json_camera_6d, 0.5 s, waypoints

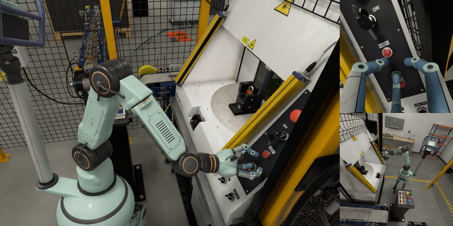R 288 173 775, 95 6 30, -7 100 3, 42, tips 0 -29 147, 25 14 146, -25 14 147. Base. Camera 929, 2 -77 -64
{"arm": {"position": [0.288, 0.173, 0.775], "rotation": [0.299, 0.048, -0.953, -0.075, 0.997, 0.027], "gripper": 0.042, "thumb": [0.000, -0.029, 0.147], "index": [0.025, 0.014, 0.146], "middle": [-0.025, 0.014, 0.147]}, "base": [0.000, 0.000, 0.000]}

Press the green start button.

{"arm": {"position": [0.294, 0.175, 0.779], "rotation": [0.298, 0.048, -0.953, -0.075, 0.997, 0.027], "gripper": 0.042, "thumb": [0.000, -0.029, 0.147], "index": [0.025, 0.014, 0.147], "middle": [-0.025, 0.014, 0.147]}, "base": [0.000, 0.000, 0.000]}
